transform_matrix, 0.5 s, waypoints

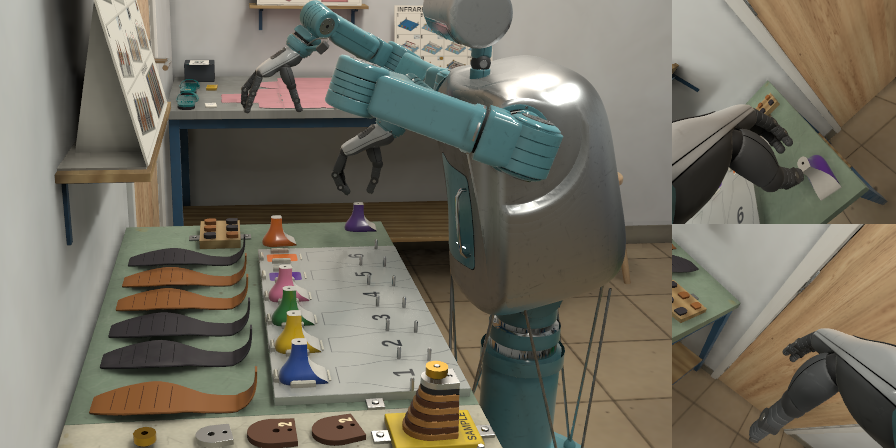R 502 -378 210, 0 0 -100, 100 0 0, 96, tips 15 -12 123, 24 105 124, 6 106 125. L 339 -122 92, 0 0 -100, -100 5 0, 34, tips 15 -22 124, 24 -72 126, 6 -71 125. Base. Camera 600 1602 602, -12 -94 -32, -99 12 2
right matrix: 0.000 1.000 0.002 0.502 1.000 0.000 -0.003 -0.378 -0.003 0.002 -1.000 0.210; gripper: 0.096; thumb: 0.015 -0.012 0.123; index: 0.024 0.105 0.124; middle: 0.006 0.106 0.125
left matrix: -0.048 -0.999 -0.001 0.339 -0.999 0.048 0.001 -0.122 -0.001 0.001 -1.000 0.092; gripper: 0.034; thumb: 0.015 -0.022 0.124; index: 0.024 -0.072 0.126; middle: 0.006 -0.071 0.125
base: 0.000 0.000 0.000

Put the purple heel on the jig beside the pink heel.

left matrix: -0.089 -0.996 -0.002 0.338 -0.996 0.089 0.000 -0.125 0.000 0.002 -1.000 0.053
